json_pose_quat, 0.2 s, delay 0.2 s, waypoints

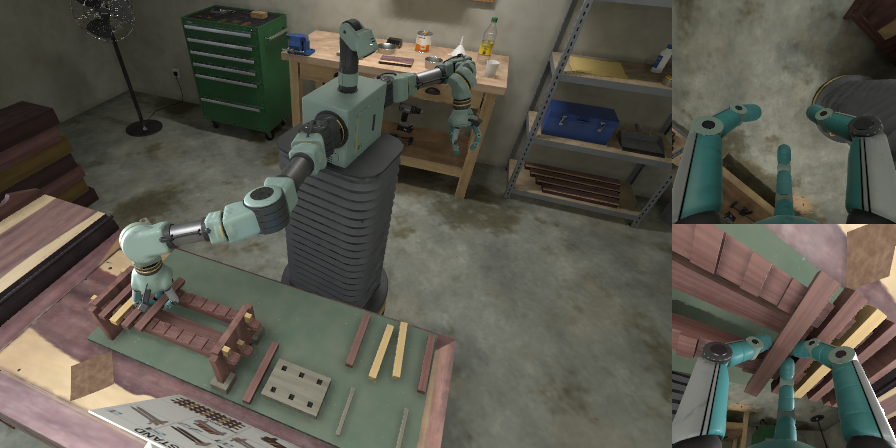R -86 -779 155, -15 -2 -99, -97 -18 16, 22, tips 0 -25 146, 11 12 143, -12 12 143. L 385 238 274, 26 -5 -97, -14 -99 2, 59, tips 0 37 146, 33 -19 147, -33 -19 147. Base. Camera 600 -1051 969, -37 64 -67, 85 52 3
{"right": {"position": [-0.086, -0.779, 0.155], "rotation": [0.059, 0.767, -0.636, -0.052], "gripper": 0.022, "thumb": [0.000, -0.025, 0.146], "index": [0.011, 0.012, 0.143], "middle": [-0.012, 0.012, 0.143]}, "left": {"position": [0.385, 0.238, 0.274], "rotation": [0.017, 0.989, -0.069, 0.130], "gripper": 0.059, "thumb": [0.000, 0.037, 0.146], "index": [0.033, -0.019, 0.147], "middle": [-0.033, -0.019, 0.147]}, "base": [0.000, 0.000, 0.000]}

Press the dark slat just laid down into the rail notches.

{"right": {"gripper": 0.027, "thumb": [0.000, -0.026, 0.146], "index": [0.014, 0.013, 0.143], "middle": [-0.015, 0.013, 0.143]}, "left": {"rotation": [0.018, 0.989, -0.069, 0.130], "gripper": 0.060, "thumb": [0.000, 0.038, 0.146]}, "base": [0.000, 0.001, 0.001]}
